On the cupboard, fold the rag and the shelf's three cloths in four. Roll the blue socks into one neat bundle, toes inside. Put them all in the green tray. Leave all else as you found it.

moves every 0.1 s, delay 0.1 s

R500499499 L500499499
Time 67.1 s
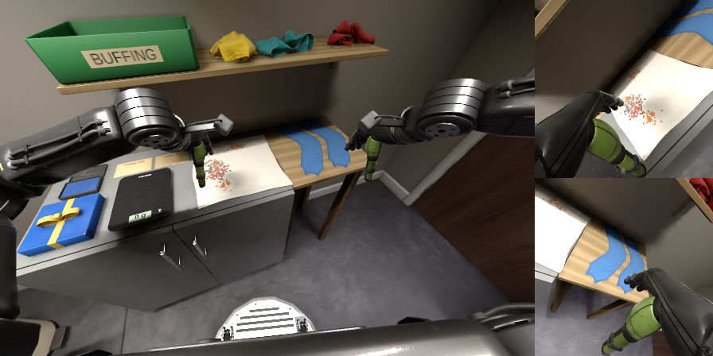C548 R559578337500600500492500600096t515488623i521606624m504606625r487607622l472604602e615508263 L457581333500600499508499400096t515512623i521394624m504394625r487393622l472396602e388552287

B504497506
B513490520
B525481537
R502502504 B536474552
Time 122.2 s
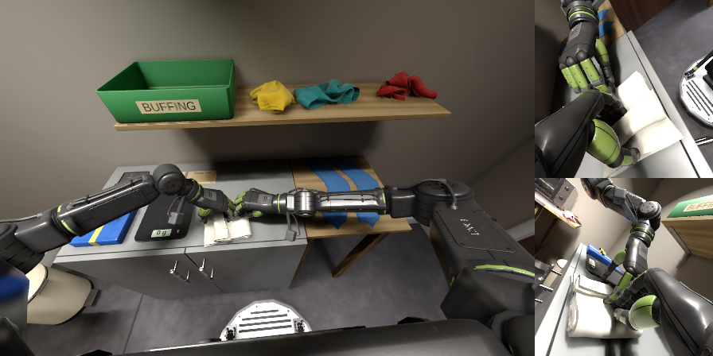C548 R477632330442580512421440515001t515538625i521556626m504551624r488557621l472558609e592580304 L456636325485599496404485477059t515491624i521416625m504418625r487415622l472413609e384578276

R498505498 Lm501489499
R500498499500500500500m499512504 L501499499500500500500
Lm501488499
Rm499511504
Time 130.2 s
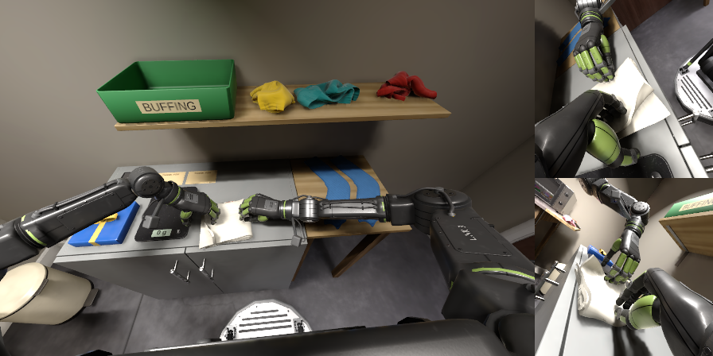C548 R481638330437577512425436514002t515539624i521556626m504556626r488557621l472558609e593584301 L444636322485599496404485477062t515491624i521415625m504414625r487415622l472413609e377575267

R507501501
R505501500
R504500500
hold
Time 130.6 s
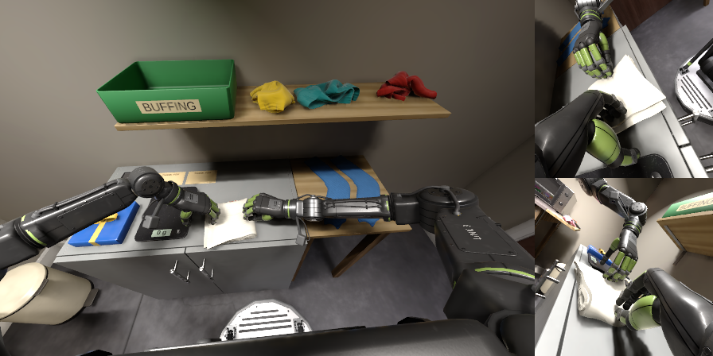C548 R484638331437576512425436514002t515538624i521556626m504556626r488557621l472558609e595582301 L444636322485599496404485477062t515491624i521415625m504414625r487415622l472413609e377575267

Rt499493501
hold
hold
R501499499 L501497499
R502497499 L501495499
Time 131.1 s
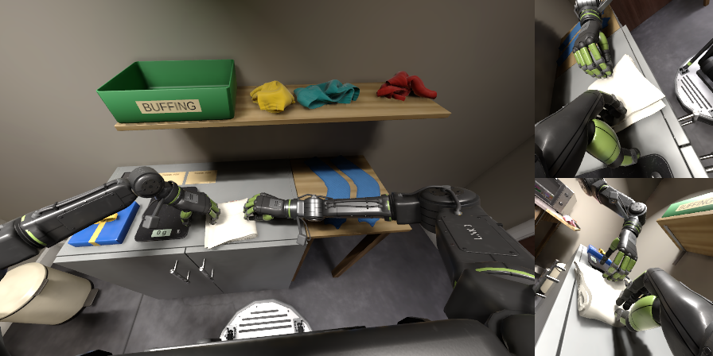C548 R484638331437576512425436514003t515538624i521556626m504556626r488557621l472558609e595582301 L444635322485599496404485477062t515491624i521415625m504414625r487415622l472413609e377575267

R504493499500501499500 L501492499
R506488499500501498500t500495501 L502489499500500501500t500498500i500502500r500501500l500501500
R507485500500501498500 L502487499t500496500r500505500l500506500
R508484500500502498500t501499500i500501499m500501499r500501500l500501500 L502486500t501490500i500505500m500502500
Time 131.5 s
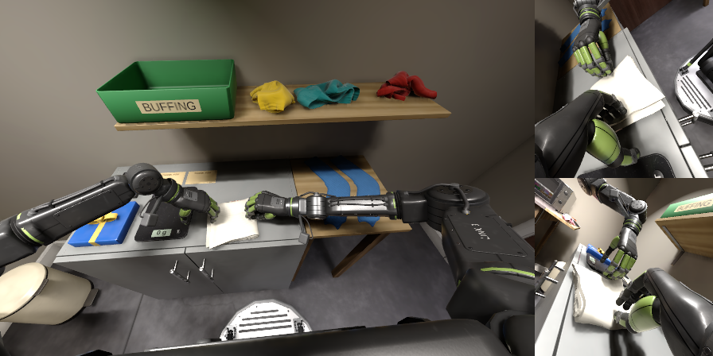C548 R486634331438578512424437515008t514533625i521556626m504556626r488557621l472558609e597580300 L444632322485599496404484477060t515490624i521416625m504414625r487416622l472414609e377574267

R511482499499504497500t501501500i500503500m500503500r500503500l500503500 L502488499500500501500t500496500i500503500m500501500r500504500
R518481499499505496500t501503499i500502500m500502500r500502500l500502500 L503491499t500502500i500500501m499502500r500498500l500497500
R527479498499507495500t500499499i500506500m500506500r500505500l500505500 L506494500500500502500i500498500
R536477498498510493500t500500499i500502500m500502500r500502500l500502500 L510497501t500501500i500501500r500500499l500499500
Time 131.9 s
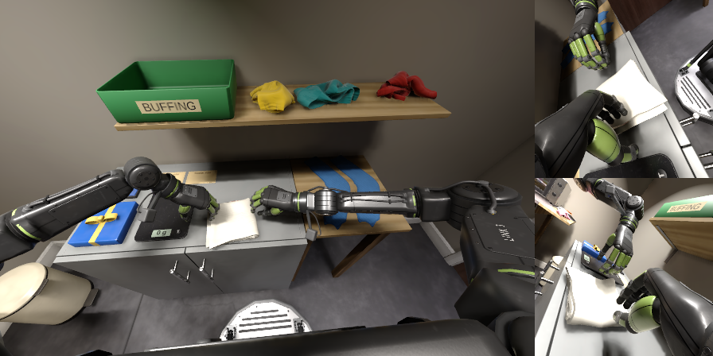C548 R493627331444581515421442521009t515534625i521558625m504558625r488559621l472561609e603574297 L445628322483599496404483477055t515487624i521418626m504416625r487419622l472416610e377572268

R543476498497512492500t500494500i500507500m500507500r500507500l501507500 L516499502500499503500t500497500r500502500l500502500
R546476498497514492500t500498500i500503500m500502500r500502500l501502500 L521499503500499504500t501490499i500505500m500501500
R545477498496514492500t500492500i500507500m500507500r500507500l500507500 L527499505499499504500t500496500i500502500
R542479498496514493500t500497500i500502500m500502500r500502500l500502500 L531500506499499504500t500501500i500501500r500501500
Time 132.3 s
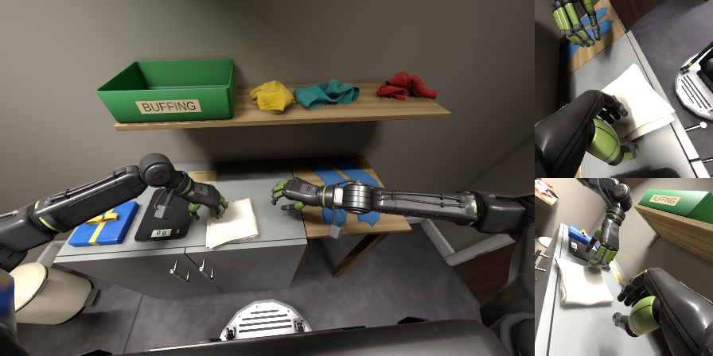C548 R513617330457588521421452539019t515530624i521564625m504564625r488565621l473566609e617566285 L452627323479598495405478476048t516482624i521421625m504417625r487420622l472418610e381574274

R539480499497514495500t500493500i500507500m500507500r500507500l500507500 L534500507499499505500t500501500i500501500r500501500l500502500
R537482499497514496500t500499500i500502500m500502500r500502500l500501500 L535500507499499505500t500502500i500501500m500504500r500501500
R536482499496516496500t500494500i500506500m500506500r500506500l500507500 L535499506499499505500
R536482500496517496500t500499500i500501500m500501500r500501500l500501500 L534500506500500504500e532499526
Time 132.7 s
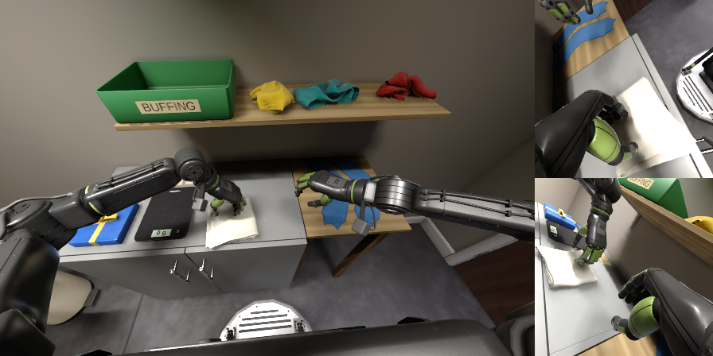C548 R531609330469592525429461558030t515524624i521570625m504570625r487570621l472572609e626558270 L467628327472596492408471475048t515483624i521422625m504420625r488421622l472419610e392576287

R537481500496517496500t500493500i500506500m500506500r500506500l500507500 L531500505500500504500
R536482500496518496500t500499500i500501500m500502500r500501500l500501500 L527500505499499503500t500499500i500501500r500502500
R534483501496518497500t500493500i500506500m500507500r500507500l500507500 L521500503500499502500t500497500i500502500r500503500l500503500
R532484501497517497500t500499500i500501500m500501500r500501500l500501500 L515500502500500501500t501488499i500506500m500503500
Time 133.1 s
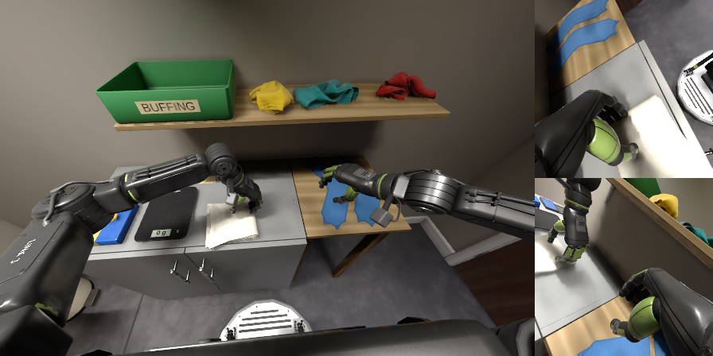C548 R547601330481595525446468578040t515520624i521574625m504575625r487575622l472577610e631554256 L480628329466594490410465475047t515484624i521423625m504421625r488422622l472420610e406576297

R528486500497515497500t500493500i500507500m500506500r500507500l500506500 L509502501500500501500t500496500i500502500m500501500
R523488500497513498500t500499500i500501500m500501500r500501500l500502500 L504506500t500489498i500507499m500504500
R518490501498510498500t500493500i500507500m500506500r500507500l500506499 L501508499t499505501i500498500m500502500
R511493500499506498500i500505500 L500508499
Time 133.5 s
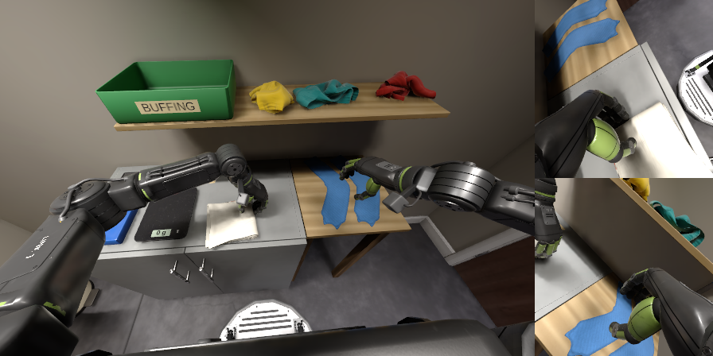C548 R560596331489596524464473589049t514515624i521579626m504580625r487580622l472583610e632552248 L483631330465593490410464475032t516474623i521429625m504424625r488424622l472422609e411577299

R506496499500503499500m500504500r500504500 L500505499
L500502499
R499499499
hold
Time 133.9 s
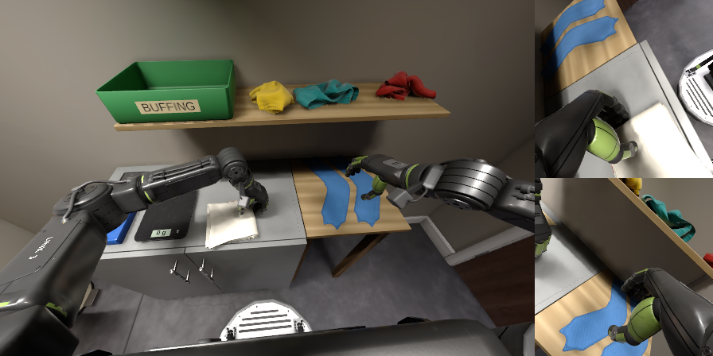C548 R563595331491597524467474591059t514510624i521584626m504584625r487585622l472586609e632552246 L484633330465593490410464475041t515481625i521425625m504425625r488424622l472422610e411578299

hold
hold
hold
R498499499 L498499499
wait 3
L500501500
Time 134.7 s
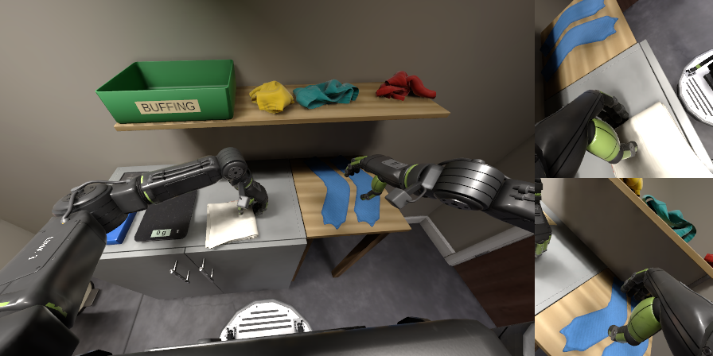C548 R562595331491597524467474591059t514510624i521584626m504584625r487585622l472586609e632552246 L484633330465593490410464475041t515481625i521425625m504425625r488424622l472422610e411578299

L501504500
L503506500
L504507501
L503506501
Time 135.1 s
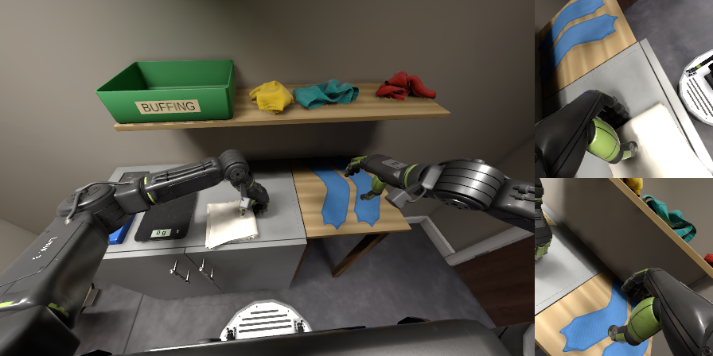C548 R562595331491597524467474591059t514510624i521584626m504584625r487585622l472586609e632552246 L484635330465593490410464475041t515481625i521425625m504425625r488424622l472422610e412579299

L502504501
L501502500
hold
hold
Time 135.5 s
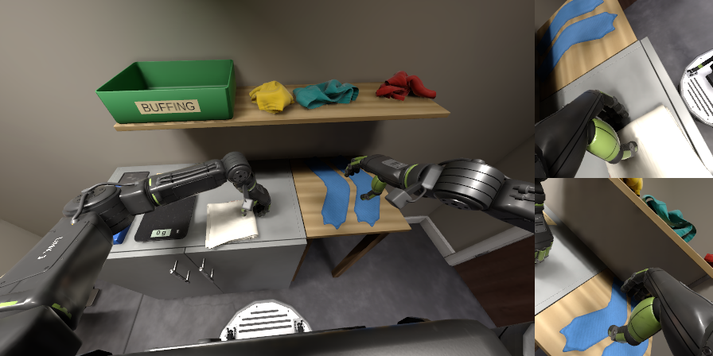C548 R562595331491597524467474591059t514510624i521584626m504584625r487585622l472586609e632552246 L486637331465593490410464475041t515481625i521425625m504425625r488424622l472422610e413580299

hold
L499499499
L499500499
L499501499
L499502499
hold
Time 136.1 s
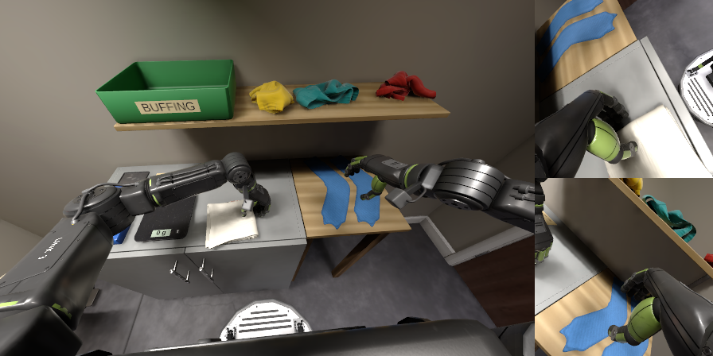C548 R562595331491597524467474591059t514510624i521584626m504584625r487585622l472586609e632552246 L486638331465593490410464475041t515481625i521425625m504425625r488424622l472422610e413580299

L499501499
L499501499
L499502499
L499502499
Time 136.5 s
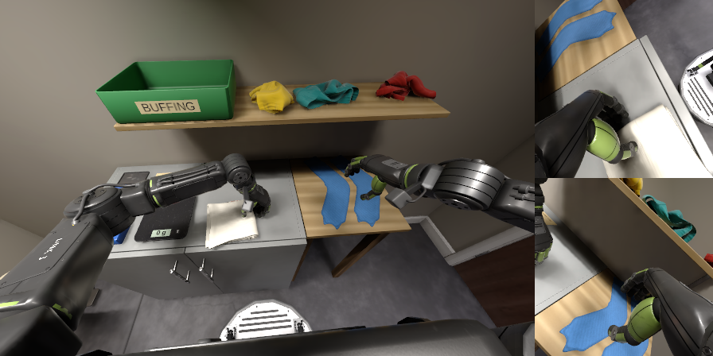C548 R562595331491597524467474591059t514510624i521584626m504584625r487585622l472586609e632552246 L486638331465593490410464475041t515481625i521425625m504425625r488424622l472422610e413581299

L500501499
L500501499
L499501499
L499501499
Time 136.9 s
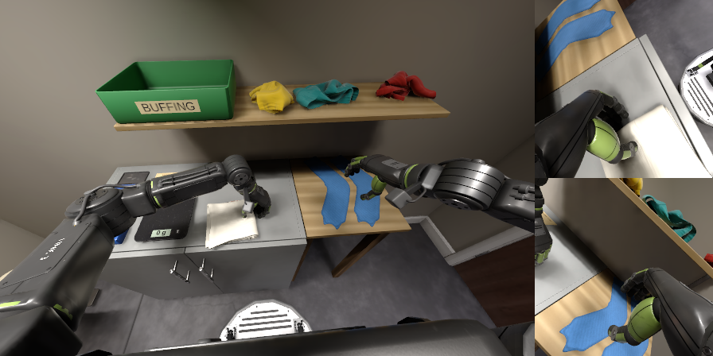C548 R562595331491597524467474591059t514510624i521584626m504584625r487585622l472586609e632552246 L486640331465593490410464475041t515481625i521425625m504425625r488424622l472422610e414581299

L499502500
L499499499
hold
hold
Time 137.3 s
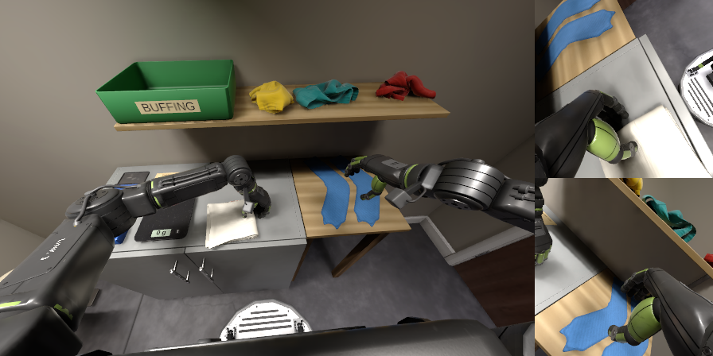C548 R562595331491597524467474591059t514510624i521584626m504584625r487585622l472586609e632552246 L486640331465593490410464475041t515481625i521425625m504425625r488424622l472422610e414582299

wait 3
L498499499t500499499m500499500r500504500l501503500
L497499499t501493499i500503500m500501500r500506500l501506500
L497499499t501484497i500508499m500504500l500505500
L497500499t502480496i500510498m500505499
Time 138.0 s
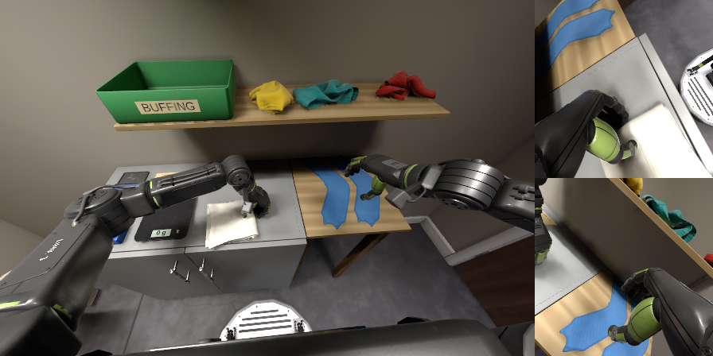C548 R562595331491597524467474591059t514510624i521584626m504584625r487585622l472586609e632552246 L485640331465593490410464475039t515479624i521425625m504425625r488427622l473425610e413582299

L497500498t502475492i499514497m501508498r500503500l500502500
L497500498t499507502i500501501m500504500r500503500l500503500
L497500499m500502501
L497500499t499503502i500501500m500499501r500504500l500504500
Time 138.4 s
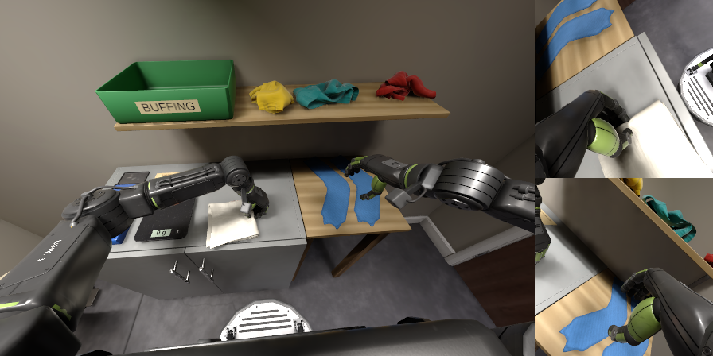C548 R562595331491597524467474591059t514510624i521584626m504584625r487585622l472586609e632552246 L484640331465593490410464475015t516464622i521435625m504432624r488432622l472430610e412582298

L497500498t502483495i500508498m500503499
L497500498t503471488i499514495m500506497r500503500l500503500
L497500499t503475489i500513496m500507498r500503500l500503500
L497500499i500513496m500505499
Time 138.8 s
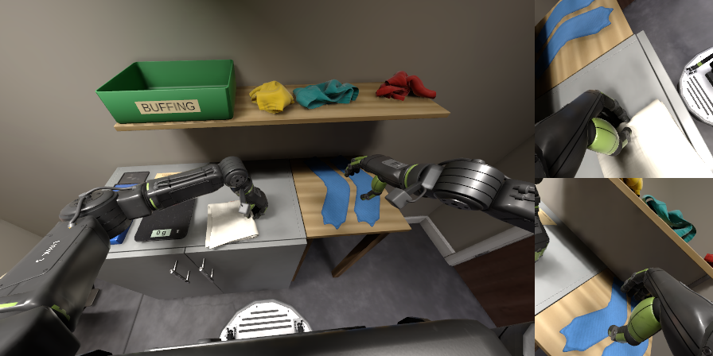C548 R562595331491597524467474591059t514510624i521584626m504584625r487585622l472586609e632552246 L483640330465593490410464475004t516456620i521438624m504436623r488436622l472434610e411582298

L497500498t503481491m500505499r500502500l500502500
L497501498t503480490i499515495m500506499r500503500l500502500
Li499516495l500503500
L498500499t503479489i499517494m501506498r500503500
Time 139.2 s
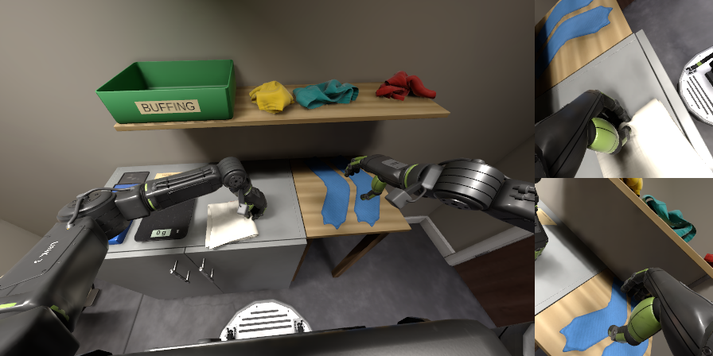C548 R562595331491597524467474591059t514510624i521584626m504584625r487585622l472586609e632552246 L482641330465593490410464475002t516455620i522438624m504438624r488439622l472437610e411582297

L498500499m501506498l500502500
L498500499t503478489i498517494m500507498r500502500l500502500
hold
Lt503477488i498518493
Li499519493m501507497r500502499l500501500
